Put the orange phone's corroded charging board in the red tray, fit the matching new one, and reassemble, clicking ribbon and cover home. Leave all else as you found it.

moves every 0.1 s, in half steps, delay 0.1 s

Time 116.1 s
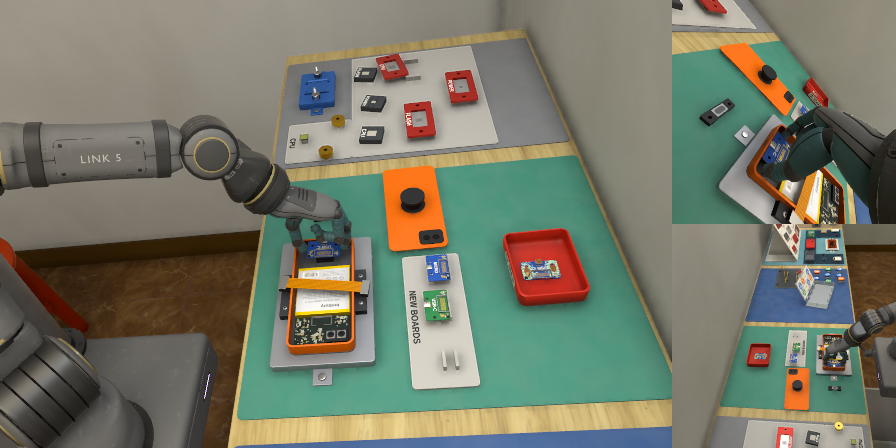C544 R474644382499600499600501497028t512512605i512568606m505536560e376581353

R502508499
R501508498
R501506498
R501504498
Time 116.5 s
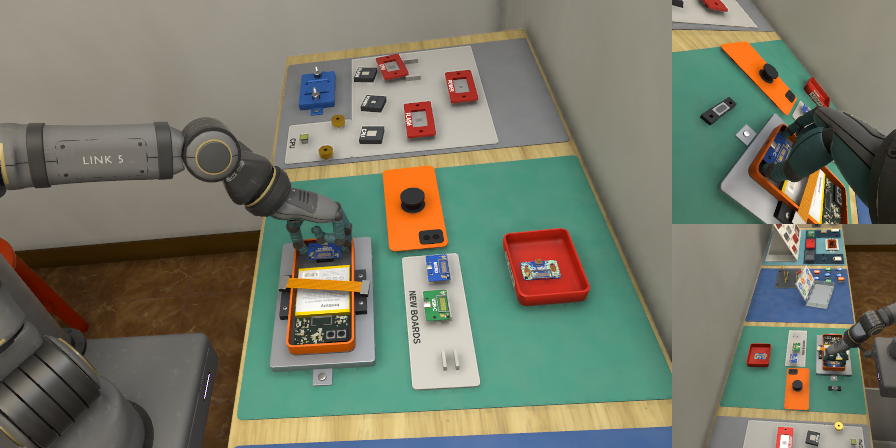C544 R474645382498600499600502497028t512512605i512568606m505536560e376581353

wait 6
R502502499
hold
hold
hold
hold
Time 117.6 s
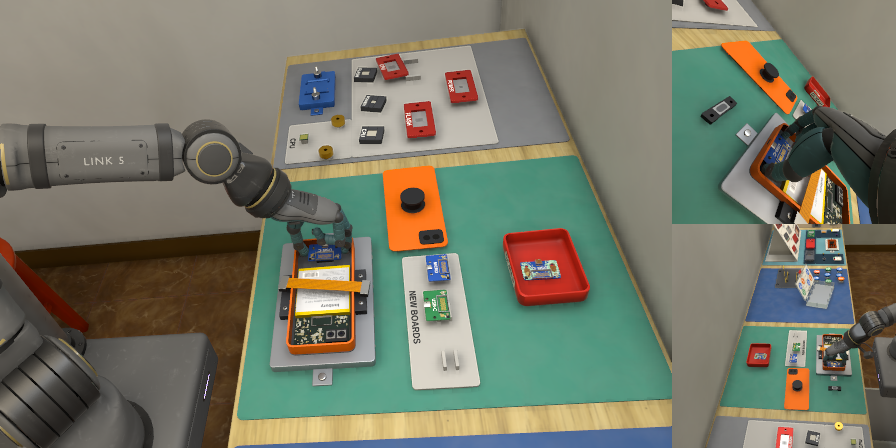C544 R474645382499600499600501497028t512512605i512568606m505536560e377581353

Rt500501500i500499500
Rt500499500i500501500
Rt500498500i500502500
Rt500498500i500503500
Rt500498500
hold
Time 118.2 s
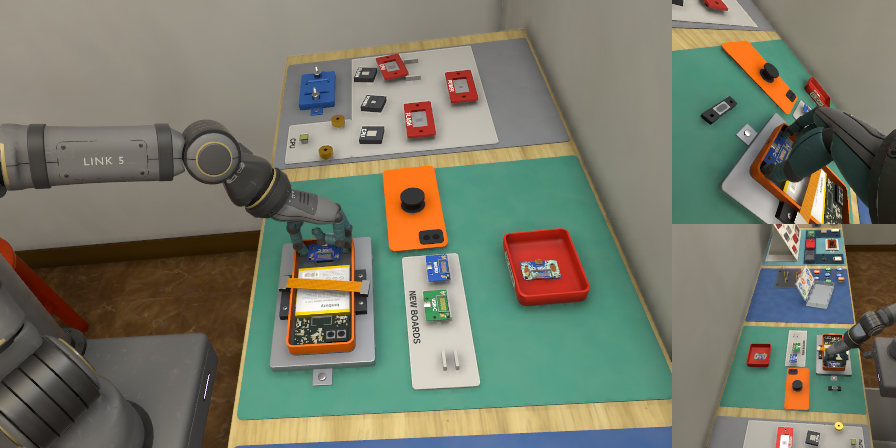C544 R474645382499600499600501497029t512511605i512568606m505536560e377581353

Rt500497500i500504500
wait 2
Rt500496500i500505500
hold
Ri500506500
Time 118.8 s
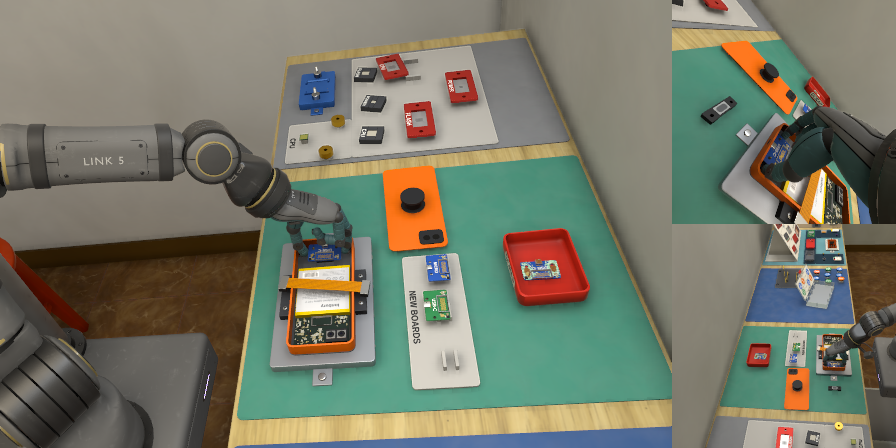C544 R474645382499600499600501497029t512511605i512568606m505536560e377581353

Rt500495500
R503500497
R503496497i500506500
R503490497t500494500i500507499
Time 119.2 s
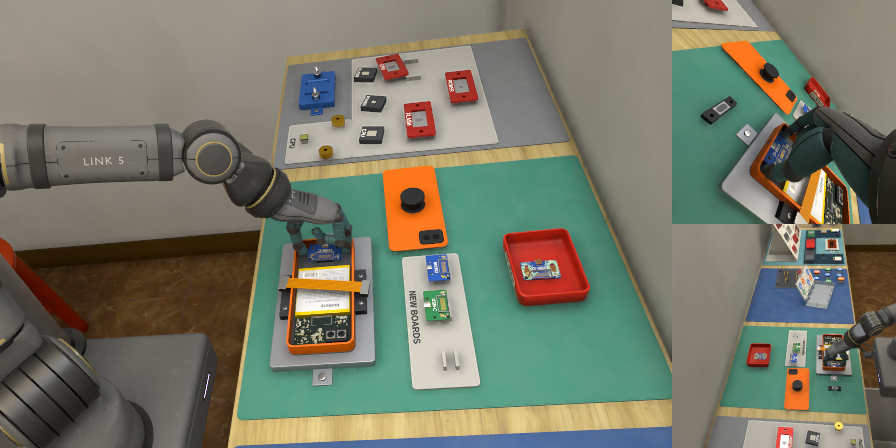C544 R474645382499600499600501497029t512511605i512569606m505536560e376581353

R501480498
R501472498t500496500i501505499m500500503
R502462499t501501500i501500500m500500502
R502458508t500502500m500500501
